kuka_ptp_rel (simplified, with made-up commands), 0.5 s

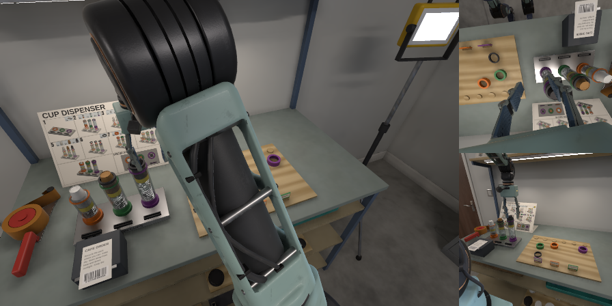R joints -31 26 -21 88 10 67 0, 533 143 255, 2 0 -100, -15 99 0, 65. Torso joints 396. Base. Camera -1 105 692, 71 -27 -65, -36 -93 0

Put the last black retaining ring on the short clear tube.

PTP_REL {A1 3.97, A2 -7.25, A3 -1.68, A4 21.89, A5 -0.64, A6 -17.56, A7 -6.16}
